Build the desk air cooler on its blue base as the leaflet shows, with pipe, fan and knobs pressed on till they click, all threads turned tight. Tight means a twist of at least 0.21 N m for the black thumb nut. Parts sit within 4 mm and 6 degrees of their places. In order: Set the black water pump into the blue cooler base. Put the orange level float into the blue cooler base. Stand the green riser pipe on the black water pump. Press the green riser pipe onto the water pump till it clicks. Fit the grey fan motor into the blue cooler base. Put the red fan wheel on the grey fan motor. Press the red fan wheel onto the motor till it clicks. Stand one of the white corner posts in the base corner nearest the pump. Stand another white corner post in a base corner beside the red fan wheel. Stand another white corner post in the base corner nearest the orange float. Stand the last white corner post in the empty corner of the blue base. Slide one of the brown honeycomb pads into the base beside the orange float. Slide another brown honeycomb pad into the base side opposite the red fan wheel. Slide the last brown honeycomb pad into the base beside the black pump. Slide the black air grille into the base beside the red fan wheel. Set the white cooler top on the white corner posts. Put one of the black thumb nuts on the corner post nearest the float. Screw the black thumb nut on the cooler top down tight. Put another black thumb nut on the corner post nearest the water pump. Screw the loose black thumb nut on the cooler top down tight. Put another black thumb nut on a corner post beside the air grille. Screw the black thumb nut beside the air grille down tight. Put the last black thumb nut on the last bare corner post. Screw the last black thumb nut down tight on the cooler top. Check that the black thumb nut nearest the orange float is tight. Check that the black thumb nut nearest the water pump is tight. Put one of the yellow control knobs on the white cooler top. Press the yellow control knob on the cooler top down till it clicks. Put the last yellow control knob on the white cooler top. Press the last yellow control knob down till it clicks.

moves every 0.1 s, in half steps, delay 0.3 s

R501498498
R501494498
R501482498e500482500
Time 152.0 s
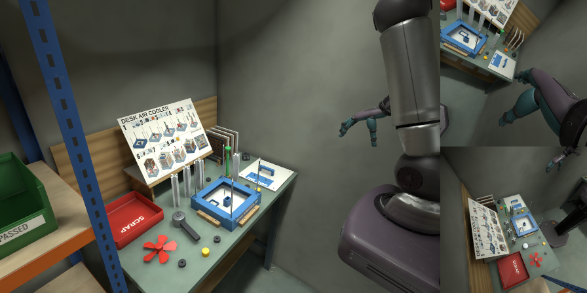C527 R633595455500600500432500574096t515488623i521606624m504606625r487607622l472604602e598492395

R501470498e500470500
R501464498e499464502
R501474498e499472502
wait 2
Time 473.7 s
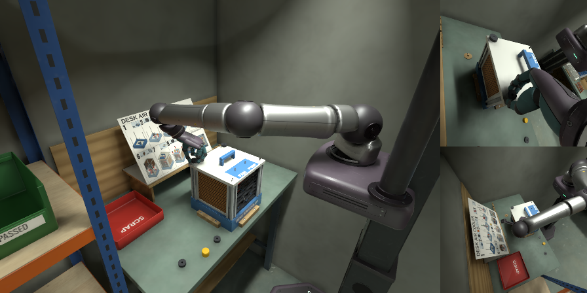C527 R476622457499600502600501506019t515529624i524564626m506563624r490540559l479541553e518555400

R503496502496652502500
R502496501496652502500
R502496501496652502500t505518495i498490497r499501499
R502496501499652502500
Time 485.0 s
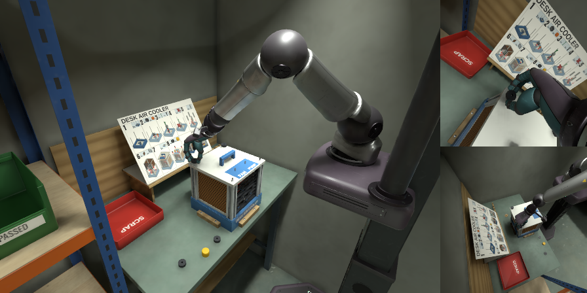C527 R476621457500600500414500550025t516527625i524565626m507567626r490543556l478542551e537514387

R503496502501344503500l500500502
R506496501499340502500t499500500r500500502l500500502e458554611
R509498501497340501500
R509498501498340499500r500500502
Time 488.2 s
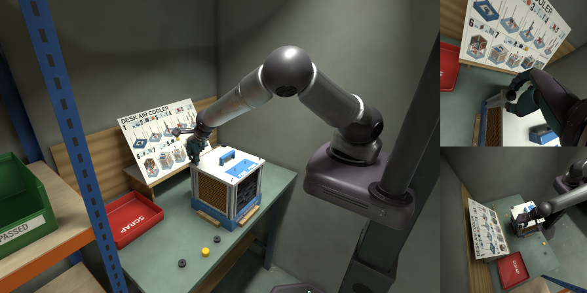C527 R476622457500600500457500590036t515521624i523572626m507572625r490540566l479539559e537521376

hold
Rt500505500i500494500m500495500
Rt500505500i500494500m500495500
R504500500501514498500t500505500i500494500m500495500
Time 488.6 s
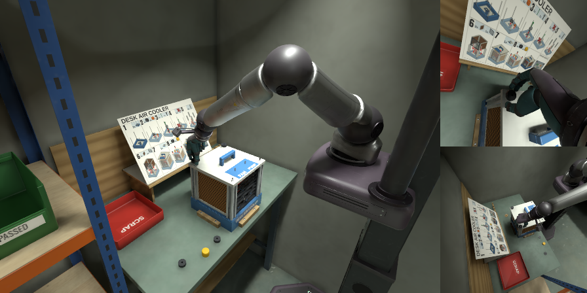C527 R476622457500600500457500590030t515524624i523569626m507570625r490540566l479539559e537520376

R504500500501536498500t500499500i500499500m500495500
R503500499501568498500t500504499i500496499m500499500
R503500499500602500500t501512497i499494498m499497498r500500498l500500498
R503498499502628501500t502518495i499491497m499494497r500500497
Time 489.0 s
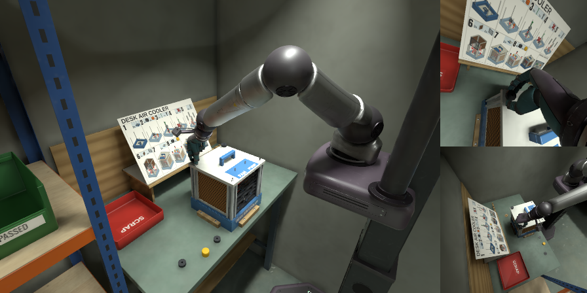C527 R476621457500600500460500592022t515527625i524564626m507564625r490540566l479539559e537521376

R503498499502642501500t503519495i498490497m499492497r500500497l501500497
R504498500503650499500r500500497
R504498500501652498500m500491497r500500497l501501497
R506498501501654498500t504517495r500500497
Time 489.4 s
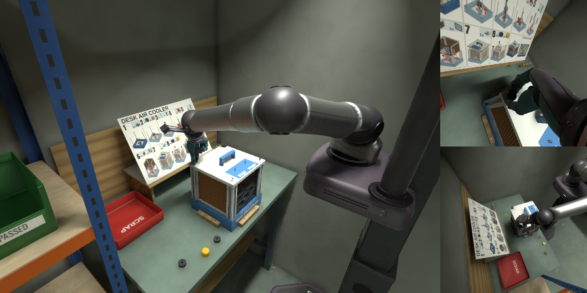C527 R476622457500600499509501600020t513529624i524562626m506564625r490540564l479539558e534539367

R506498501498652499500i498490497r500500497l500500498
R506498501498652499500r500501497l500500498
R506498501498652499500
R506498501498652499500e477492664
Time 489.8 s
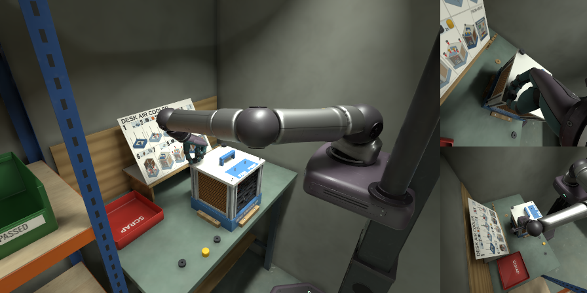C527 R476622457499600501577500564020t514529624i524563626m506564625r490540560l479540554e525553378

R506498501497654501500r499501498l500501499e491466656
R504496500497654501500e504448640
R504496500496654502500
R503496499496654502500t504519494m500493497r500501499l500501499
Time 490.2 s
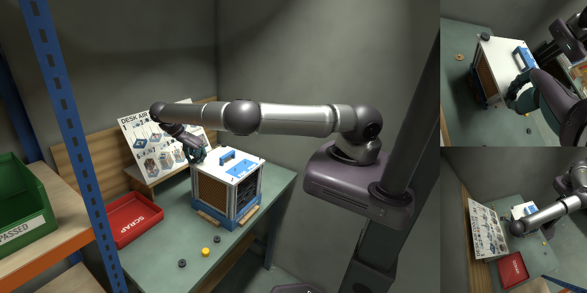C527 R476622457500600502600500491019t514528624i524562626m506563625r490541558l479540553e518555401

R503496499496654502500
R503496499496654502500
R502496501498654503500
R502496501498654503500
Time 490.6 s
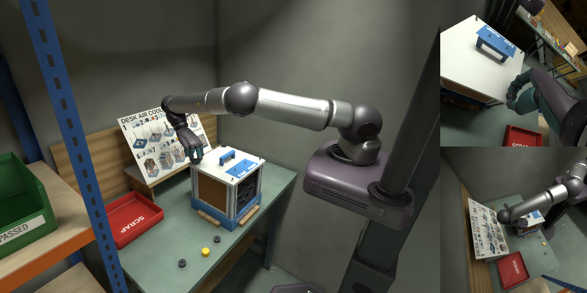C527 R476622457500600501564501423019t514528624i523561625m507563625r490542556l478541551e519548418

R502496501499654502500
R503496502499656502500
R503496502499654502500
R504496500499654502500
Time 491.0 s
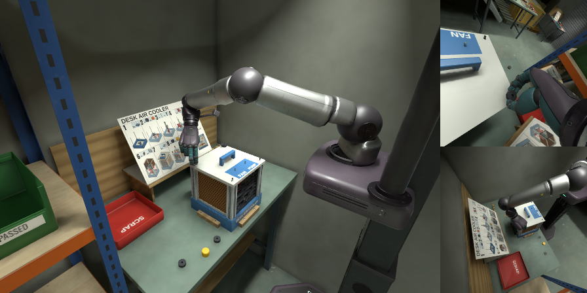C527 R476622457500600501490501400019t514528624i523562626m507563625r490543556l478542551e521538419

R504496500501654503500
R504496500502654501500
R504496500502652501500t505518495r500501500e541462382
R506496501500648500500
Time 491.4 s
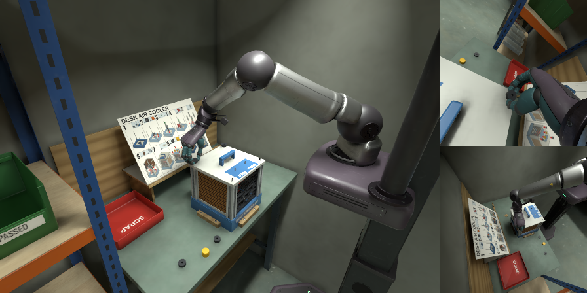C527 R476622457500600500422500438020t514528624i524562626m507563625r490543556l478542551e525526410

R506496501502640501500
R506498501502626501500e542468432
R504496500503590502500
hold
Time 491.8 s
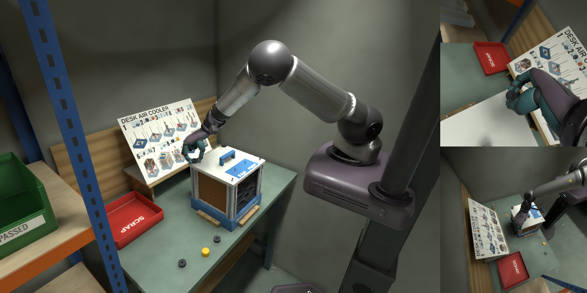C527 R476622457501600499401501512019t515528624i524562626m507563625r490543556l478542551e531519394

hold
R503496499502508501500
Rt501512497i499492498m499494498
hold
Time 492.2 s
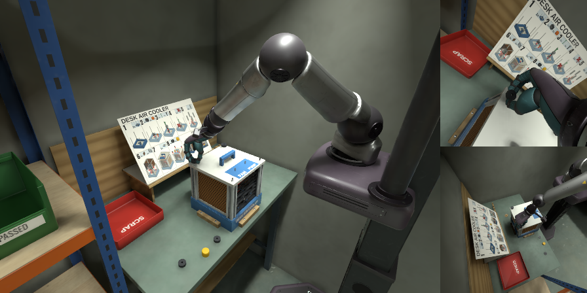C527 R476622457500600500417500555020t516529624i524563626m507564625r490543556l478542551e536516385

hold
R503494499500496500500t501509498i499494498m500495498
R503492499500488500500t501503499i500498499m500498499
R504490500500470500500t500499500i500501500m500501500
R504492500500446500500t500497500i500503500m500503500
